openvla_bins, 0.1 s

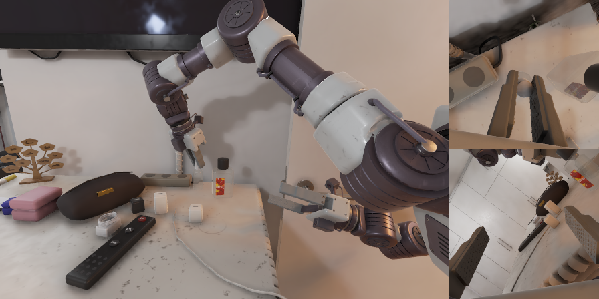R 129 107 525, -95 -30 10, -4 40 91, 104. L -80 54 716, 28 80 53, 72 19 -66, 17. Camera 320, 2 -97 -26

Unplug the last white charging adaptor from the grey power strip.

128 128 128 128 128 128 255 127 129 128 128 128 128 80
